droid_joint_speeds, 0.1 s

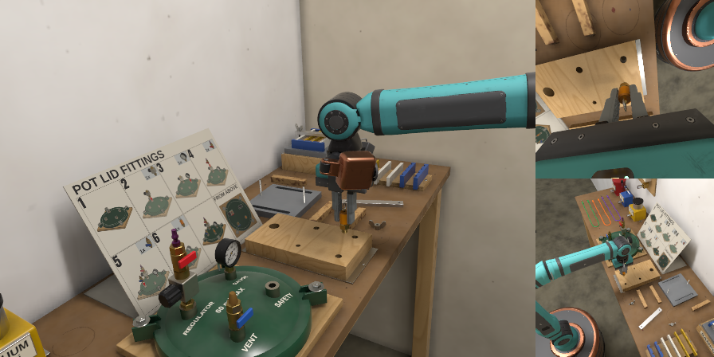R joints -31 -8 104 0 83 -83, 504 262 992, 0 0 -100, -92 -40 0, 19. Camera -114 829 1429, 79 -48 -37, -55 -83 -8

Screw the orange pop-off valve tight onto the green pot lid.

[-0.37, 0.13, -0.18, 0.00, 0.06, 0.37, 1.00]
